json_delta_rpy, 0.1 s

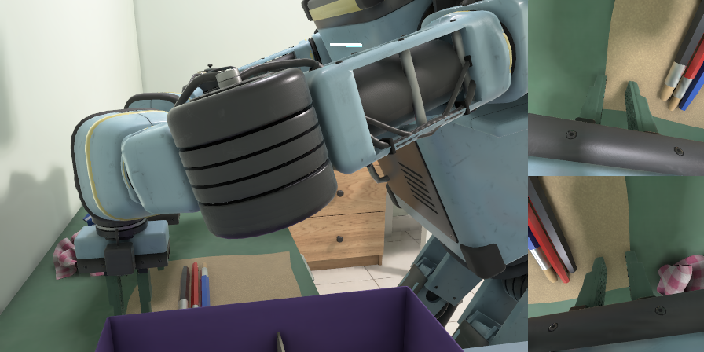R 494 8 808, 0 -1 -100, 100 1 0, 24. L 499 153 809, 1 0 -100, -100 -1 -1, 24. Base. Camera 371 716 1153, -10 -95 -28, -99 11 -4

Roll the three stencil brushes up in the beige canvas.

{"right": {"position": {"x": 0.0, "y": 0.1, "z": -5.1}}, "left": {"position": {"x": -1.0, "y": 0.1, "z": -5.1}}}
